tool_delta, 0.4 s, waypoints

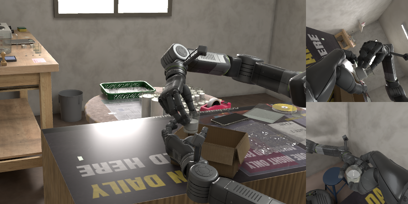R 112 400 1103, 41 81 -42, -54 -15 -83, 37, tips 16 16 125, 23 70 125, 6 66 125, -10 43 56, -22 41 51. L 114 425 1098, 41 -21 89, 91 0 -42, 73, tips 15 -3 124, 23 -91 126, 6 -91 125, -10 -40 66, -21 -39 60. Camera 618, 1 31 95, 100 -3 0

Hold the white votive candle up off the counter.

R498501500500500500485t502516498i499493498m500493498r500499500l500500500 L502501500500500500499t500500500i500500500m500500500r500500500l500500500
